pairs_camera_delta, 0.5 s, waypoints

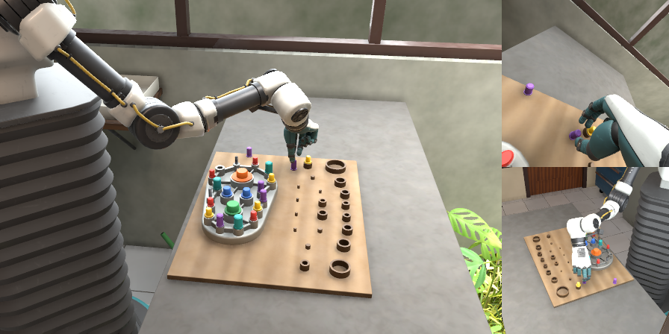R 116 -35 1308, 1 84 54, 34 -51 79, 23, tips 14 28 125, 24 66 125, 7 66 125, -10 40 66, -22 39 59. Base. Camera 687, 0 -86 -50

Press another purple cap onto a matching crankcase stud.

position x=+1 y=+14 z=+7 rotation rx=+0.0 ry=-0.1 rz=-0.8 grip=-2 thumb thumb_x=+1 thumb_y=+3 thumb_z=+0 index index_x=+0 index_y=-2 index_z=+0 middle middle_x=+0 middle_y=-2 middle_z=+0 ring ring_x=+0 ring_y=+0 ring_z=+0 little little_x=+1 little_y=+0 little_z=+0 | base forward=+0 left=+0 turn_left=+0.0
